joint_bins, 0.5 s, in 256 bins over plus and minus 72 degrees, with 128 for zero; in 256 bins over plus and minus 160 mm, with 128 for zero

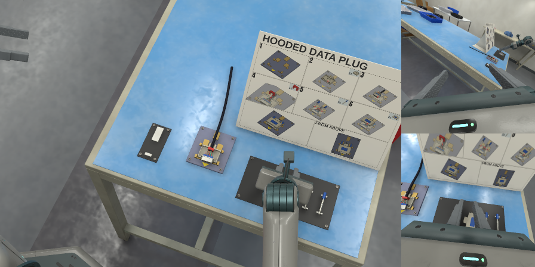R joints 53 60 -52 102 -119 60 19, 725 -381 815, 61 20 -77, 31 -95 0, 29. L joints 3 45 29 122 -86 76 -1, 532 377 937, 64 -67 -38, -53 -74 43, 128. Torso joints 587. Base. Camera 140 -539 2102, 36 28 -89, 62 -78 1

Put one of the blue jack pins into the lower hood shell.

126 129 129 114 137 121 111 58 128 128 128 128 128 128 128 255 128 128 128 128
